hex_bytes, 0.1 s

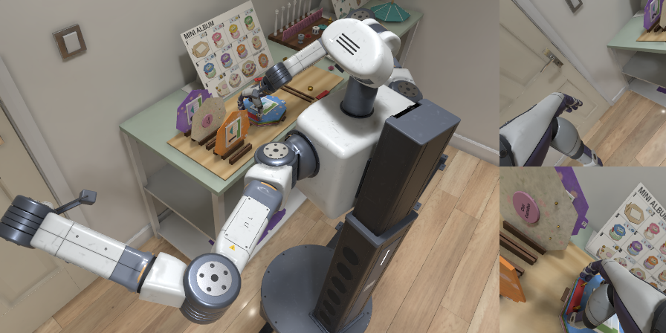R 16 873 1119, 0 100 0, -77 0 64, 69, tips 15 4 124, 24 89 125, 7 89 125, -10 40 66, -21 39 59. L -410 702 447, 0 100 0, 58 0 -81, 96, tips 15 12 123, 21 -106 124, 4 -106 125, -13 -107 122, -28 -104 102. Base. Camera 925, 1 72 69, 100 -1 0

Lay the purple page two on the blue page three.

7FF80078380080080072F8018917FF8017648008017687FF800800800800800800800800800800800800000800800800800800800800800800800800800800800800800800800
